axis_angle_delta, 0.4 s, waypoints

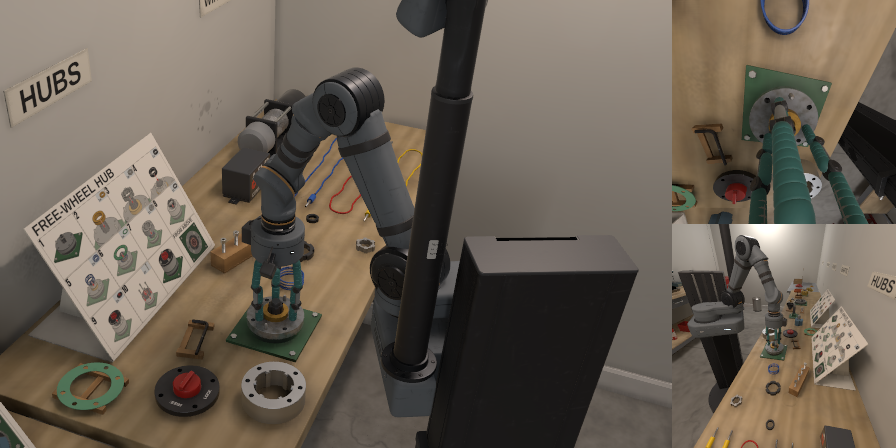R 244 364 56, 0 0 -100, 48 -88 0, 61. Base. Camera -899 435 1013, 83 -13 -55, -11 -99 7

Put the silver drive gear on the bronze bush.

position: 0.0 0.0 3.0
base: 0.0 0.0 0.0
